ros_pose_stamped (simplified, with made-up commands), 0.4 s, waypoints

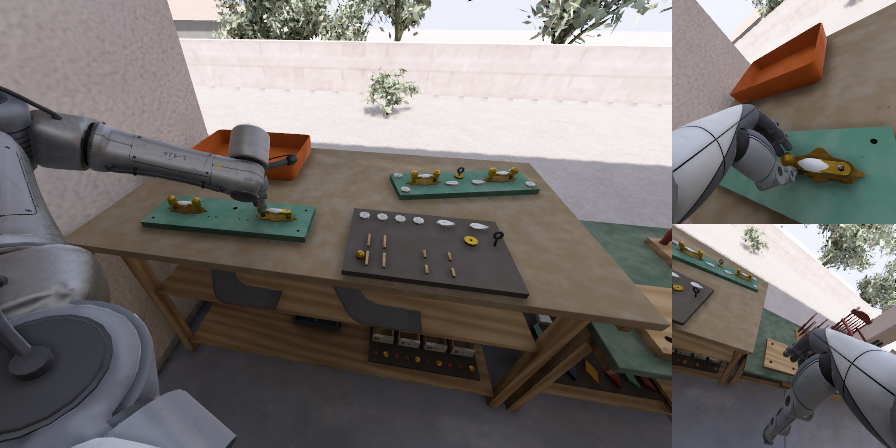R 501 -451 254, 0 0 -100, 100 0 0, 104, tips 9 -10 133, 25 112 135, 7 113 135, -11 113 131. L 556 523 63, 0 0 -100, -54 -84 0, 24, tips 15 -30 134, 26 -70 135, 7 -71 136, -11 -44 71. Base. Head 29 39. Camera 128 43 482, 68 38 -63, 49 -87 0
right_pose: {position: {x: 0.5013, y: -0.4509, z: 0.2544}, orientation: {x: -0.707, y: -0.707, z: 0.000, w: 0.001}}
right_gripper: {position: 0.1037}
right_thumb: {thumb_x: 0.0088, thumb_y: -0.0100, thumb_z: 0.1331}
right_index: {index_x: 0.0249, index_y: 0.1122, index_z: 0.1349}
right_middle: {middle_x: 0.0065, middle_y: 0.1127, middle_z: 0.1353}
right_ring: {ring_x: -0.0114, ring_y: 0.1131, ring_z: 0.1313}
left_pose: {position: {x: 0.5559, y: 0.5226, z: 0.0627}, orientation: {x: -0.960, y: 0.281, z: 0.000, w: 0.001}}
left_gripper: {position: 0.0238}
left_thumb: {thumb_x: 0.0152, thumb_y: -0.0305, thumb_z: 0.1345}
left_index: {index_x: 0.0255, index_y: -0.0703, index_z: 0.1351}
left_middle: {middle_x: 0.0071, middle_y: -0.0707, middle_z: 0.1355}
left_ring: {ring_x: -0.0106, ring_y: -0.0438, ring_z: 0.0713}
base: {forward: 0.0000, left: 0.0000, turn_left: 0.000}
head: {pan: 0.513, tilt: 0.674}

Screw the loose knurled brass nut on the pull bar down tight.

right_pose: {position: {x: 0.5012, y: -0.4508, z: 0.2545}, orientation: {x: -0.707, y: -0.707, z: 0.000, w: 0.001}}
left_pose: {position: {x: 0.5557, y: 0.5227, z: 0.0627}, orientation: {x: -0.960, y: 0.281, z: 0.000, w: 0.001}}
left_gripper: {position: 0.0118}
left_thumb: {thumb_x: 0.0158, thumb_y: -0.0344, thumb_z: 0.1338}
left_index: {index_x: 0.0255, index_y: -0.0629, index_z: 0.1352}
left_middle: {middle_x: 0.0072, middle_y: -0.0650, middle_z: 0.1349}
left_ring: {ring_x: -0.0106, ring_y: -0.0438, ring_z: 0.0714}
base: {forward: 0.0000, left: 0.0001, turn_left: 0.000}
head: {pan: 0.511, tilt: 0.675}
